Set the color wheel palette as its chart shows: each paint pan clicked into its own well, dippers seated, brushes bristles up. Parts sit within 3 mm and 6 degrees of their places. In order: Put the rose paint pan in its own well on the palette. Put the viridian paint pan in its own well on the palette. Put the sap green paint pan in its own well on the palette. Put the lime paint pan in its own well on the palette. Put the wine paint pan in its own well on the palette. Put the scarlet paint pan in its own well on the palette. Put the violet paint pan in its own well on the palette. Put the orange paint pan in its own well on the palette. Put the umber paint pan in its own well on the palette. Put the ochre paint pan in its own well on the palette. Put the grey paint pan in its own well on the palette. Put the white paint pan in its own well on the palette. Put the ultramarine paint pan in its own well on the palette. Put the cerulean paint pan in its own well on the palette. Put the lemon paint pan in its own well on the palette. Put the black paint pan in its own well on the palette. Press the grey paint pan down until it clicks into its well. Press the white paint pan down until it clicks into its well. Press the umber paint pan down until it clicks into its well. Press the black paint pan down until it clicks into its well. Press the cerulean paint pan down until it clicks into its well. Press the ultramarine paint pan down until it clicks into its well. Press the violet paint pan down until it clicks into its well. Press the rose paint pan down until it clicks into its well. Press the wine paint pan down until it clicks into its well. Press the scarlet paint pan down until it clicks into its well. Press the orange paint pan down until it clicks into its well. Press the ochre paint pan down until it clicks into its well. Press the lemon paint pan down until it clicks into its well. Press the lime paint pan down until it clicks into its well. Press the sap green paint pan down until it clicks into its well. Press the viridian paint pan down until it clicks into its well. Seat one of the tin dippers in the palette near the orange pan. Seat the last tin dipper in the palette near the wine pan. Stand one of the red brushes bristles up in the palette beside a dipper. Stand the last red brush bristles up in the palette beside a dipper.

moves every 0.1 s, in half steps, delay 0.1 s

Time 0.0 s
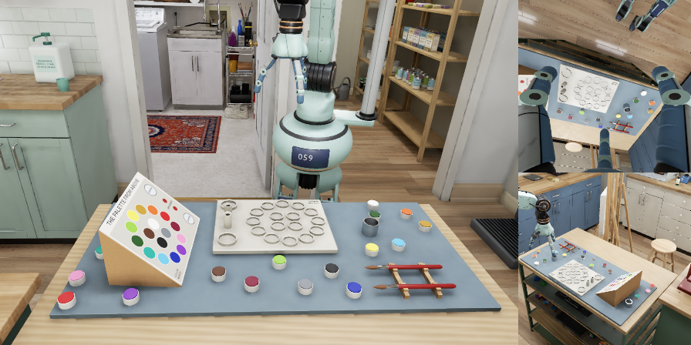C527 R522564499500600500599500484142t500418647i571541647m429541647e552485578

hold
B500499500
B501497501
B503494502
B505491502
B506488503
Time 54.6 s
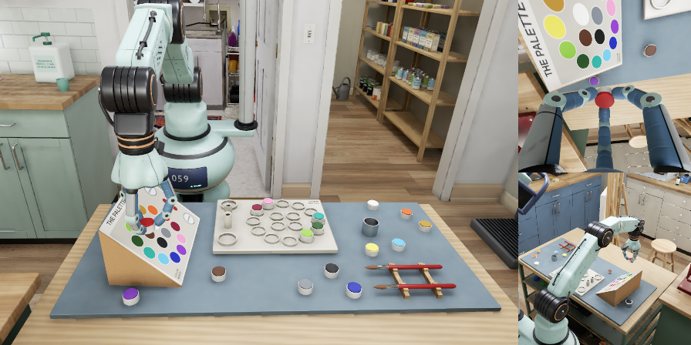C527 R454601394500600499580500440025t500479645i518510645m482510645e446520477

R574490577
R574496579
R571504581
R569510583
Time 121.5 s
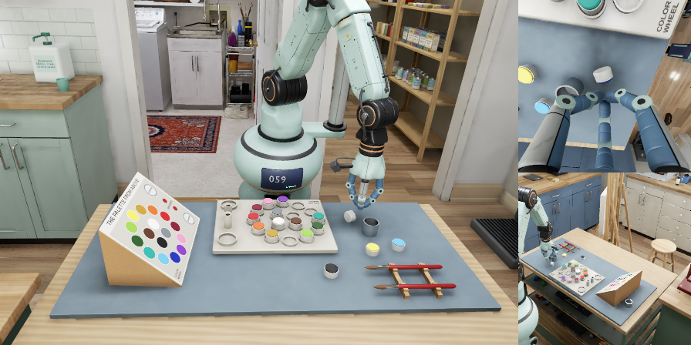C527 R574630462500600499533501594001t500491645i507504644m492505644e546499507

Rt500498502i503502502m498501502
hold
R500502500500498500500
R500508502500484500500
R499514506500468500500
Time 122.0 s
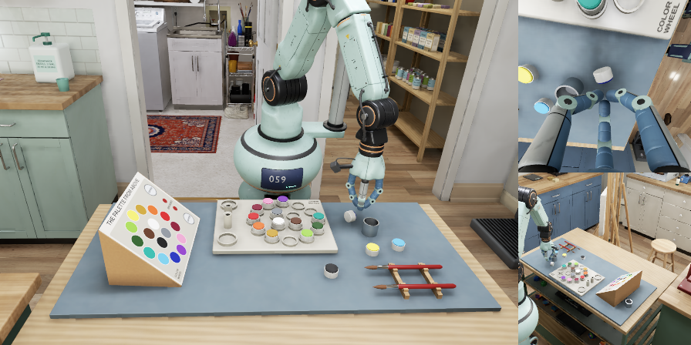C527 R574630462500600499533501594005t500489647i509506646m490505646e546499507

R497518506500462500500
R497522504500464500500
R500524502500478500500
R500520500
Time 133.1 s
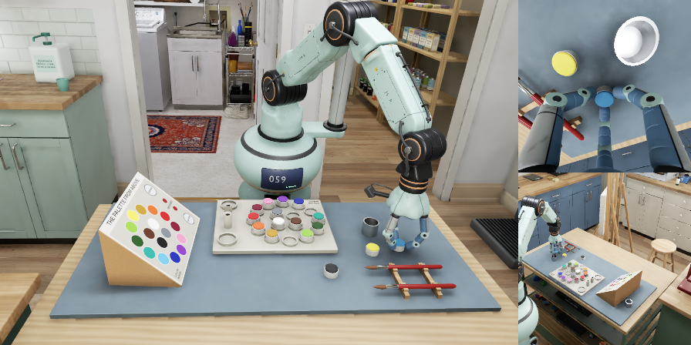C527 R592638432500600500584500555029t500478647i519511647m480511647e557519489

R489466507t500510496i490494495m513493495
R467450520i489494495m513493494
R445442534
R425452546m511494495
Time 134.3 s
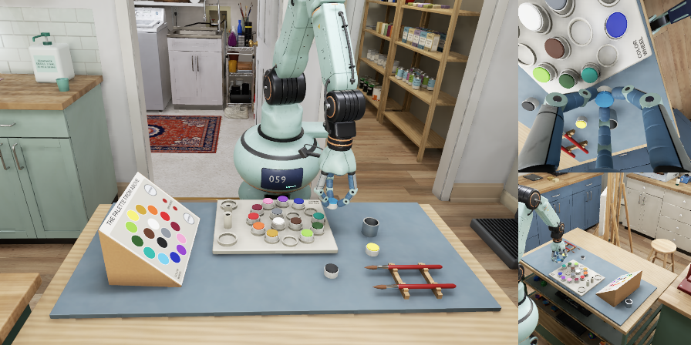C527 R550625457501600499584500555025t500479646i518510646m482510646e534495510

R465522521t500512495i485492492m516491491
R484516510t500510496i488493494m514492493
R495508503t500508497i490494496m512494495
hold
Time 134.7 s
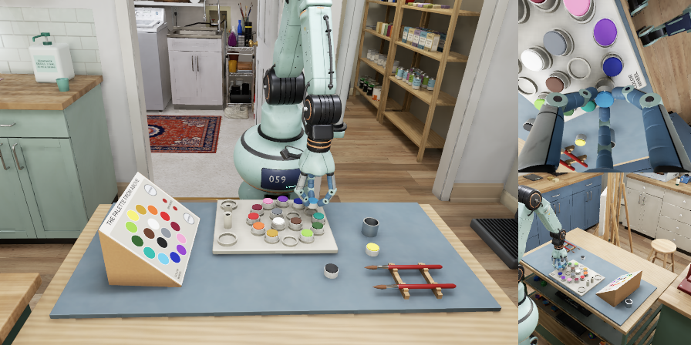C527 R541629463500600500584500555025t500479646i518510646m482510646e531494511

Ri490495495
hold
hold
R500510500
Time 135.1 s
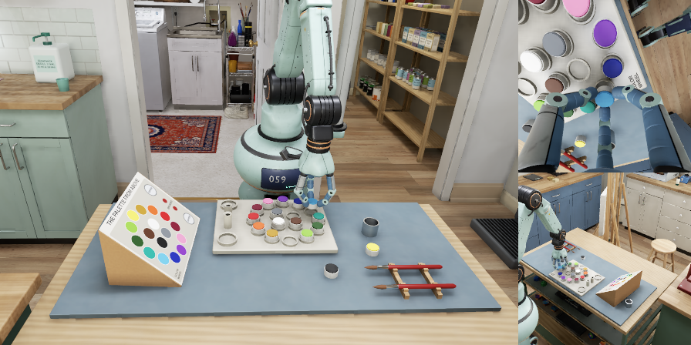C527 R541629463500600500584500555025t500479646i518510646m482511646e531494510

R500520498
R500522498
R500516498
R500510500
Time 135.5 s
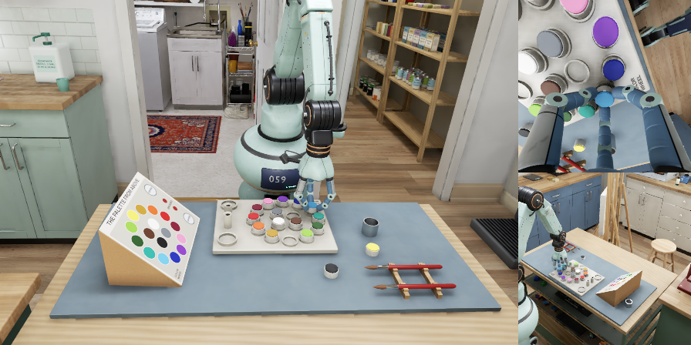C527 R541632462500600500584500555026t500479646i518510646m482511646e532496508

Rt500506498i492496497m508495496
R500502500t500502499i497499499m503498499
Rt500499500i501500500m499500500
Rt500497500i502501500m497501500
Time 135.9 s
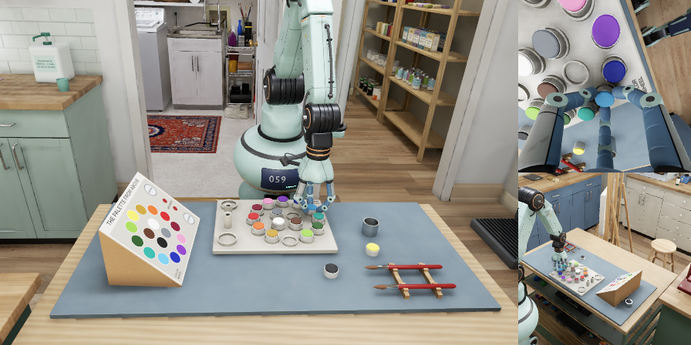C527 R541634462500600500584500555026t500479646i519511646m482511646e532496507

Rt500495500i504502500m495502500
Rt500494500i505503500m494503500
Rt500496500i504503500m496502500
Ri501501500
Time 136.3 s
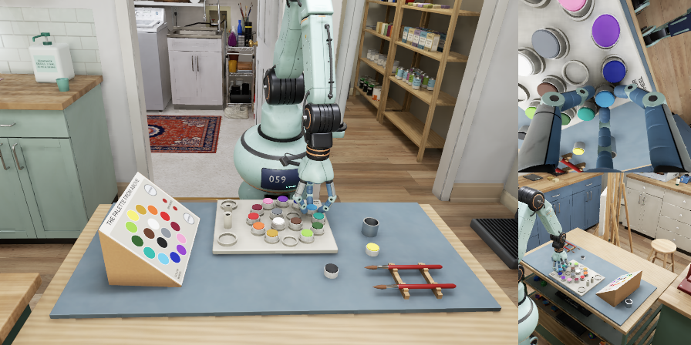C527 R541634462500600500584500555035t500474647i523512646m478513647e532496507

hold
hold
R505482497t500498500i502501500m498501500
R509462491
R529450470
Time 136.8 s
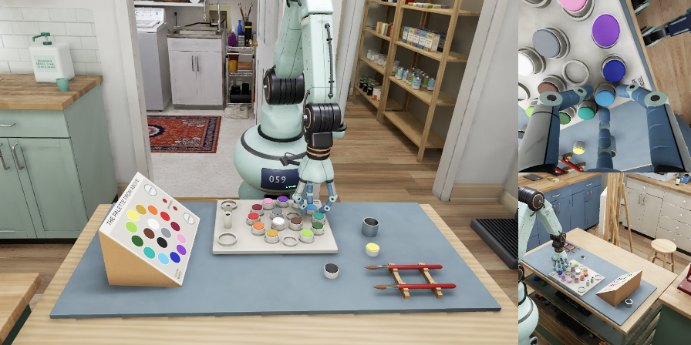C527 R541633462500600500584500555039t500472647i524514646m476514647e532496508

R548450446
R563468428
R570490419
R574506418
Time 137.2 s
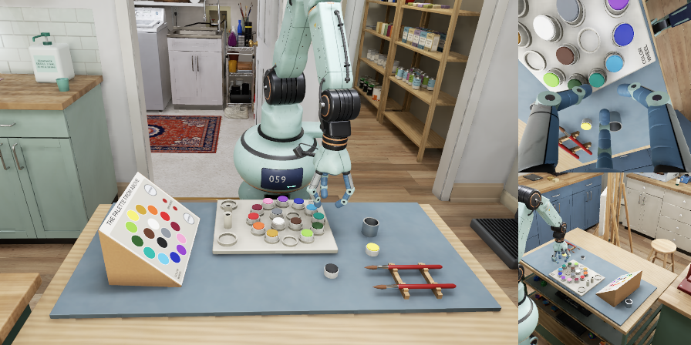C527 R549623454500600500584500555043t500470647i526515646m474515647e534496508

R574516420
R570528421
R563534428
R546534448
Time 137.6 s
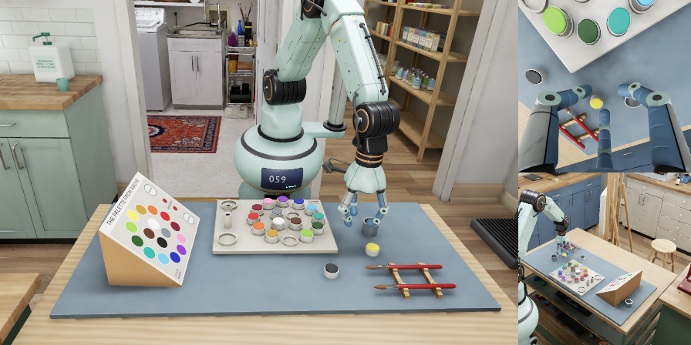C527 R567626434499600500584500555043t500470647i526515646m474515647e543507496

R529530470
R512520486
hold
R500502500
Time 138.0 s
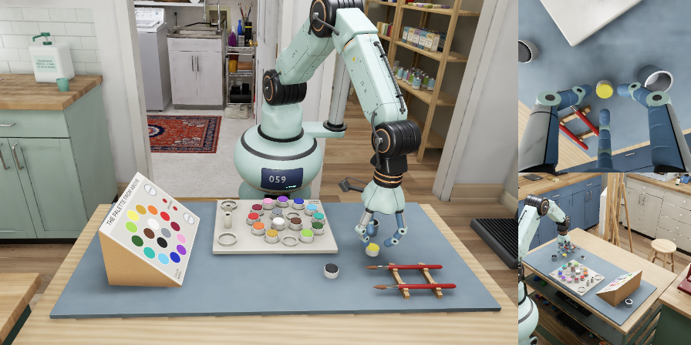C527 R574632426500600500584500555043t500470647i526515646m474515647e548515489

hold
hold
R498514500
R498526500
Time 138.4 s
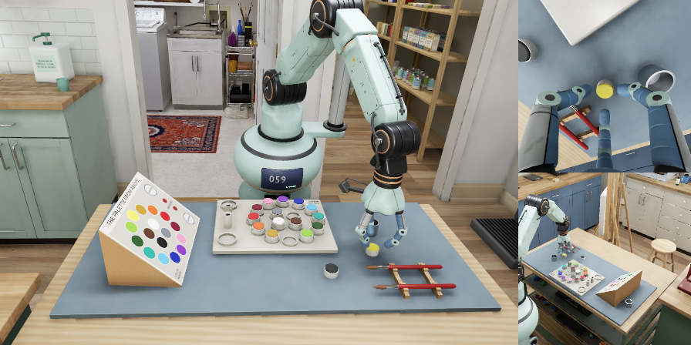C527 R574633426500600500584500555043t500470647i526515646m474515647e548515489

R500528500
R500522500t500506500i495498500m505497500
R500514500t500512500i490495500m510494500
Ri490495500
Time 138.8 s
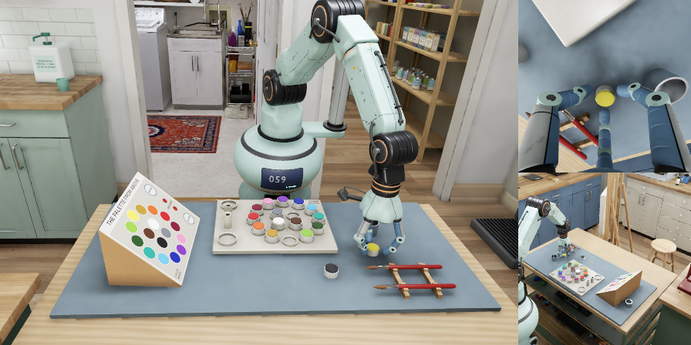C527 R574638426500600500584500555039t500473647i524514646m476514647e548518487

Rt500504499i495497499m505497498
R500500500t500507496i490494495m510494495
Rt500512494i484490491m516491491
hold
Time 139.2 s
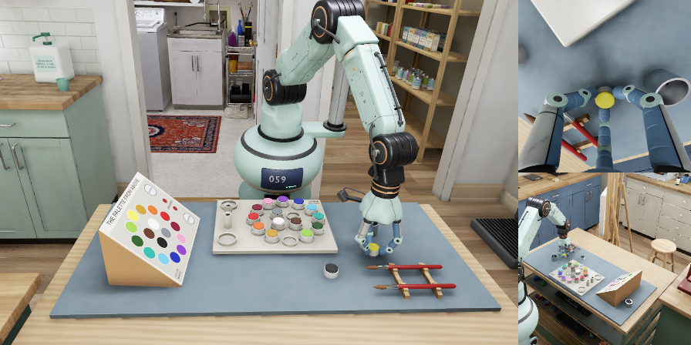C527 R574639426500600500584500555027t500479646i519511647m481510646e548518486

R498498500
R488486500
R473474502
R445466504
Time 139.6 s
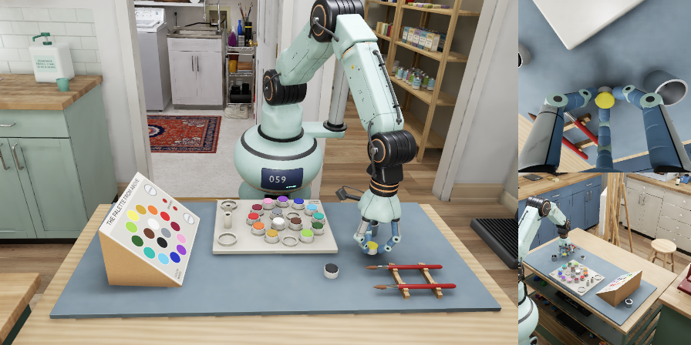C527 R573637426500600500584500555025t500480646i518511646m482510646e548517487

R420464507
R404466506
R398470506
R396474505
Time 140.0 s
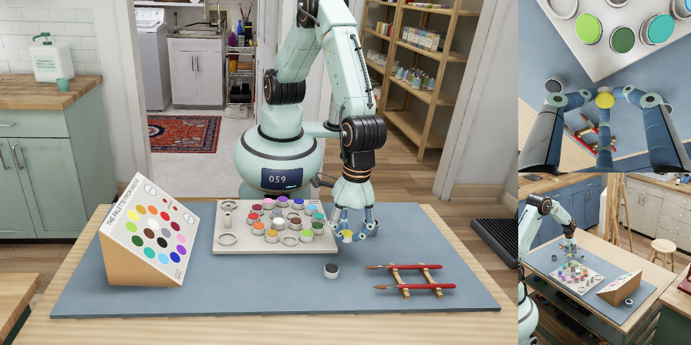C527 R555629427500600499584500555025t500480646i518511646m482510646e539510491

R396480507
R400490508
R406500507
R431514504
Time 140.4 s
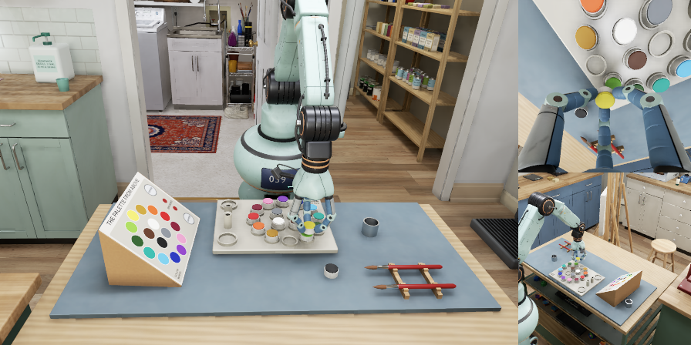C527 R535626429501600500584500555025t500480646i518511646m482510646e529506494

R460522500
R484516500
R496508499
R500502500500500502500
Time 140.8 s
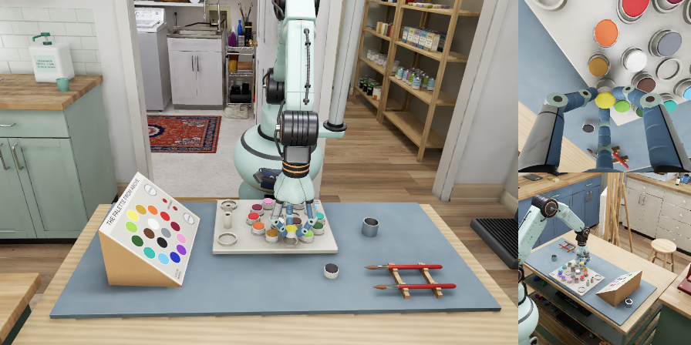C527 R525629429500600500584500555025t500480646i518511646m482510646e524507493

hold
R502500500
hold
R500502500
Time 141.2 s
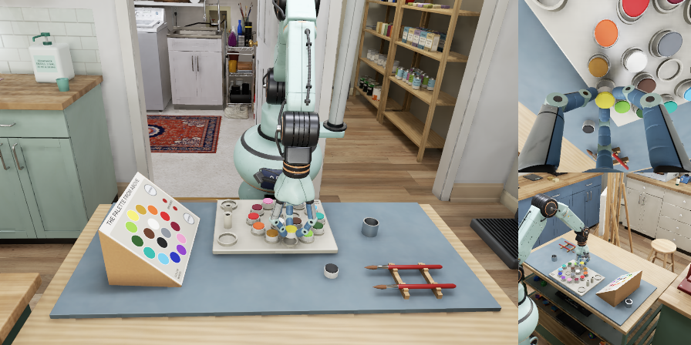C527 R525629429500600500584500555025t500480646i518511646m482510646e525507493

R500512500
R500522502
R502524502
R502518500
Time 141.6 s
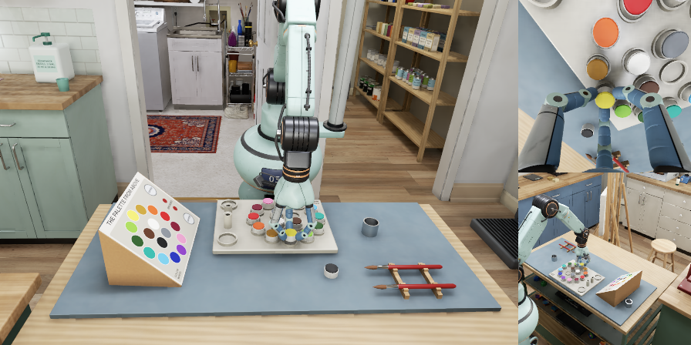C527 R525632429500600500584500555025t500480646i518511646m482510646e525508491

R500512500
Rt500509496i489492494m510494495
Rt500503499i496498498m503498499
Rt500499500i501501500m499501500
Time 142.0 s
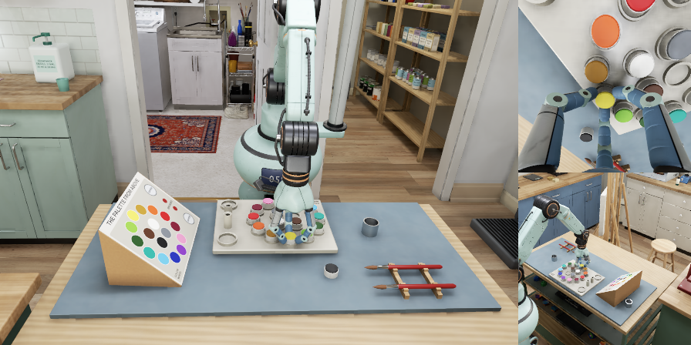C527 R525635429500600500584500555025t500480646i519510646m482510646e525509490

Rt500497500i502502500m497502500
Rt500495500i504503500m496502500
Ri503502500
Rt500497500m497502500
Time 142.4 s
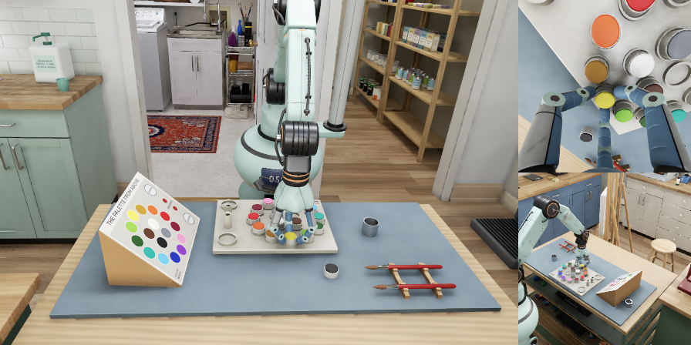C527 R525635429500600500584500555033t500475646i522513646m479512646e525509490

Rt500498500
Rm498501500
Ri501500500
Rt500499500
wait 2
R502484498t500498500i502502500m498502500
R507464493
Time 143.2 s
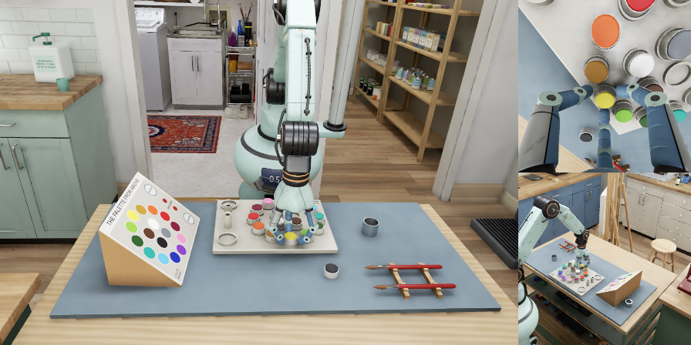C527 R525635429500600500584500555039t500472646i524513646m476513646e525509490

R522450477
R538446459
R555468441
R567496429
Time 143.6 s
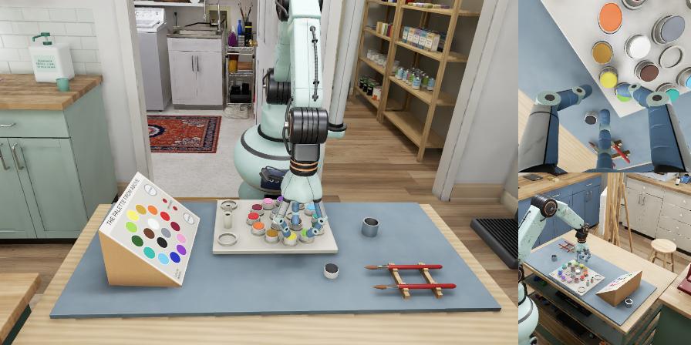C527 R528626426500600499584501555043t500471646i526515646m474515646e527507492

R567522429
R559536438
R540538457
R524534475
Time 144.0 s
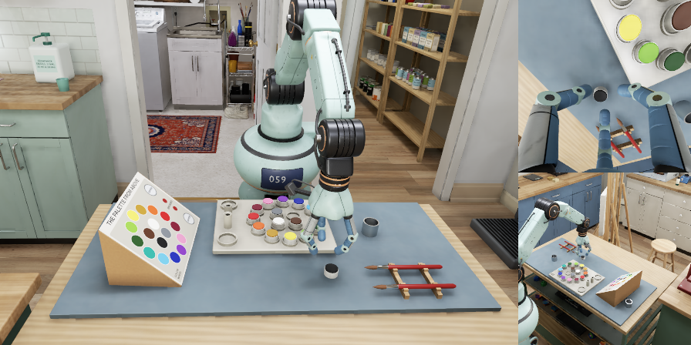C527 R543628410499600500584500555044t500470646i526515646m474515646e533518483

R507520491
hold
R500502500
hold
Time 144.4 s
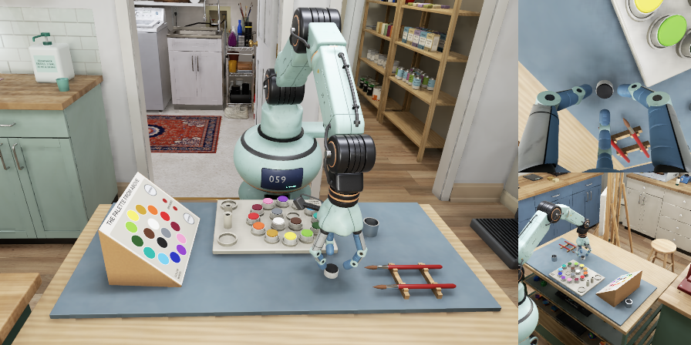C527 R546633407500600500584500555044t500470646i526515646m474515646e535523479

hold
hold
R498512500
R498524500
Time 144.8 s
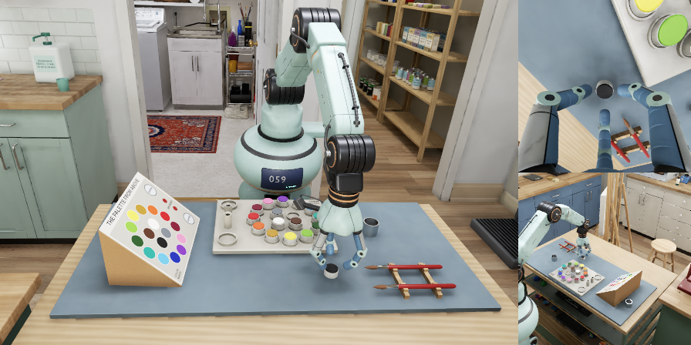C527 R546633407500600500584500555044t500470646i526515646m474515646e535523479

R498528498
R500522500t500505500i496497500m504497500
R500514500t500511500i490494500m509494500
Rt500511500
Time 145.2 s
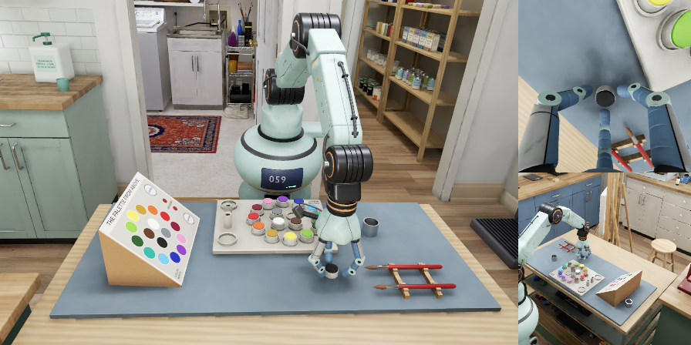C527 R546638406500600500584500555042t500471646i525515646m475515646e535526477

Rt500501500i498499500m502499500
R500500500t500504498i493496497m506497497
Rt500509495i488493493m511494494
Rt500511496i486492493m513493494
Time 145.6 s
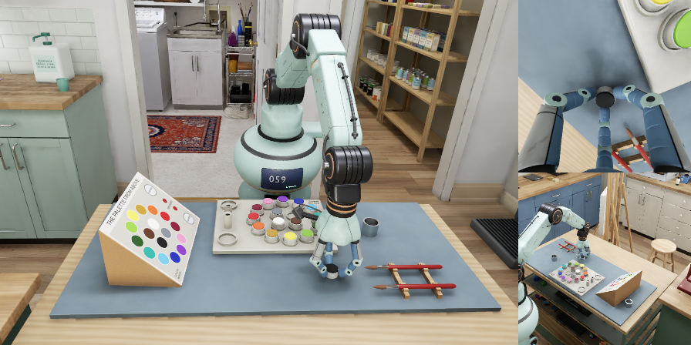C527 R546639406500600500584500555027t500479646i519511646m481511646e535526477

R500498500t500510496m513493494
R499486504
R496470514500496500500
R487460535500490500500
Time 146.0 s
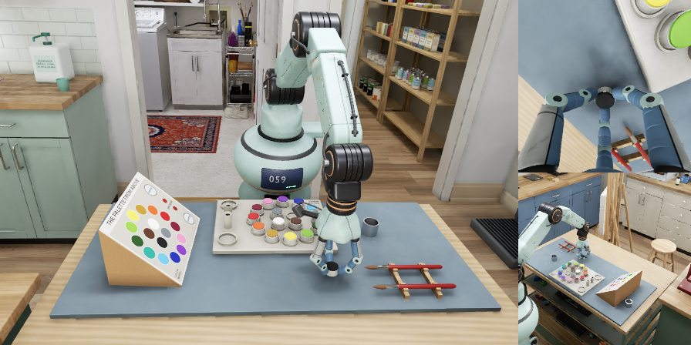C527 R546636407500600500583500555025t500480646i518511646m482510645e535525478

R479456560500486500500
R475462577500484500500
R472472585502482500500t500508497i489493495m511494496
R469480589502482500500i490494495m510495496
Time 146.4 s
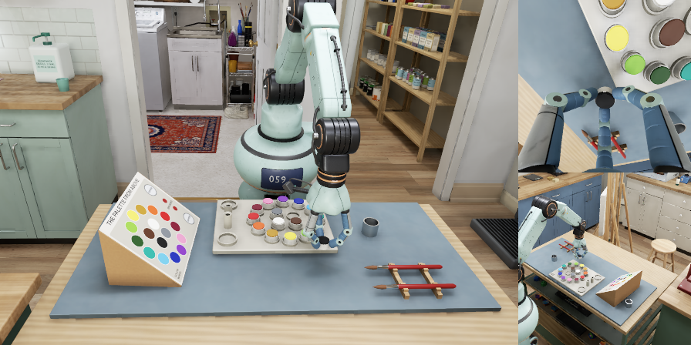C527 R541628421500600499577501564025t500480646i518511646m482510645e532513487

R469486590502482500500t500509496i489493494m511494495
R469492592502480500500t500510495i487492493m513493493
R469498592502480500500t500511495i486492493m514492493
R471504587502482500500
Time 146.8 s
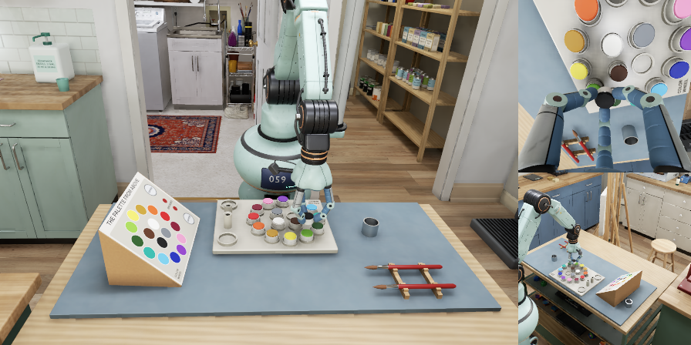C527 R534625441500600499567501574025t500480646i518511646m482510645e529501500

R475510579502484500500
R482516556502488500500t500509497i489493495m511494495
R489518535500492500500t500507497i491494496m509495496
R494514515
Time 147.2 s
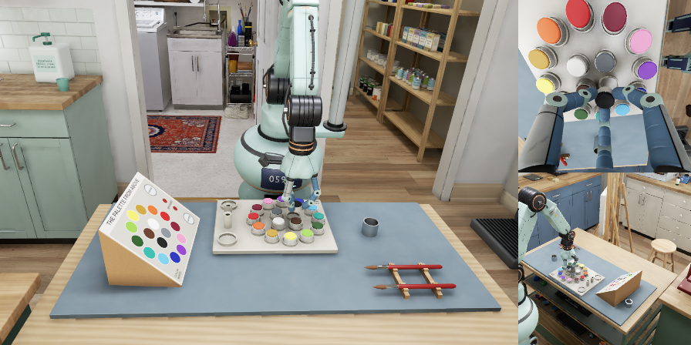C527 R529628456500600500558500581025t500480646i518511646m482510645e527495508

R497506504502498502500i491495496
hold
R500500498500500500500
R500500500
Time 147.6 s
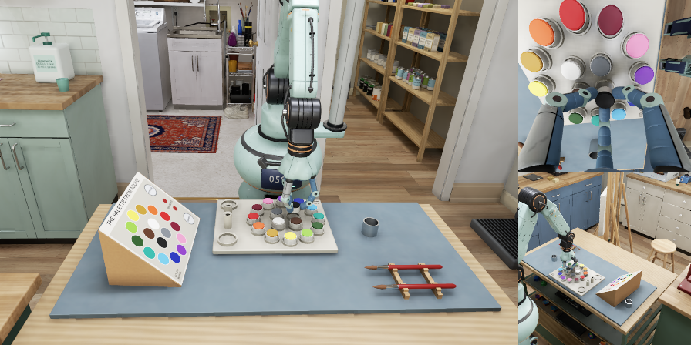C527 R529629457499600500557500582026t500479646i518511646m482510645e526496507

hold
R500502500
R500512498
R500522498
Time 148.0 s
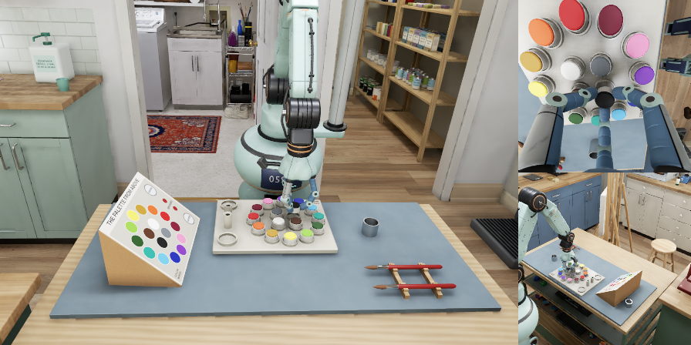C527 R529630457500600500557500582026t500479646i518511646m482510645e526496507

R500524498
R500518500
R500510500
R500506500t500505498i493496497m506496497
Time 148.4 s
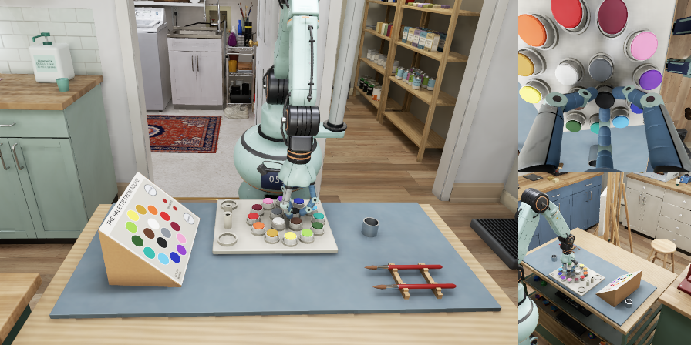C527 R529634457500600500557500582026t500480646i519511646m482511645e527498504

Rt500502499i497499499m502498499
Rt500499500i501500500m499500500
Rt500497500i503501500m497501500
Rt500496500i503502500m497502500
hold
Rt500497500i502501500
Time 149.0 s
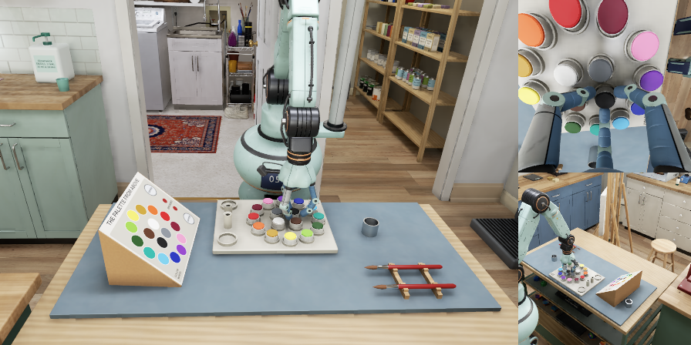C527 R529635457500600500557500582031t500477646i521512646m479512646e527498503

Ri502501500m498501500
Rt500498501m498501501
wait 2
R500478500t500499500m499500500
R498460500t500506500i496498501m505497500
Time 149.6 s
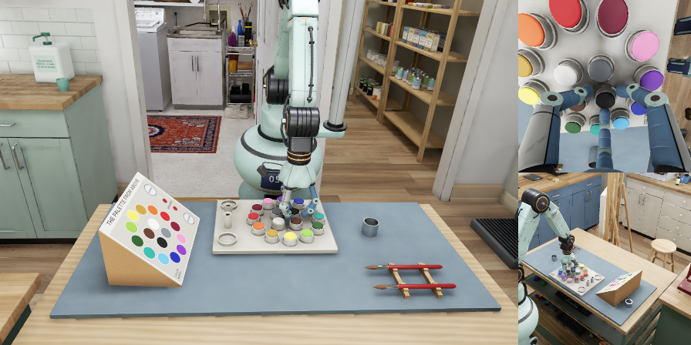C527 R529635457500600500557500582038t500473647i524514646m476514646e527498503

R490468501t500512500i491495501m510494500
R480486501t500512500i490494500m510494500
R474496498t500511500i489493500m511494500
R474498498t500504499i495497498m505497498
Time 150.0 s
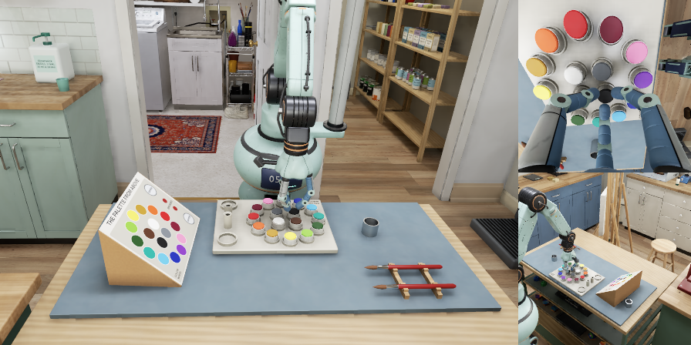C527 R526628457500600500557500582018t500484647i516509647m485509647e525495508

R474500498t500504500i496498500m504498500
R474502500t500504498i495497497m505497497
R474506500t500509496i490494495m510494495
R476508499t500502499i498499499m502499499
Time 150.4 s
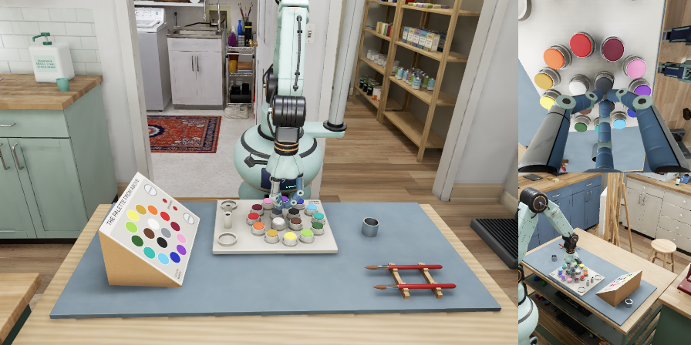C527 R520629456500600500557500582005t500490646i509505645m491505645e523495508

R486508498t500504498i495497497m505497497
R496512499t500498501i502501501m498501501
R500526500t500502499i497499499m503499499
R500538500t500499500i500500501m500500501
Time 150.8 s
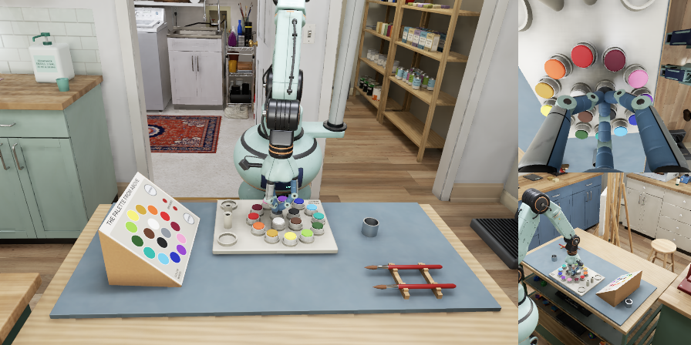C527 R517630456500600500557500582000t500492645i507504644m493504644e522496506

R502534502t500504498i494497497m506497497
R502528502t500507497i489493494m510493494
R502508502t500508497i488493494m511493494
R503488496i489493494m511493494
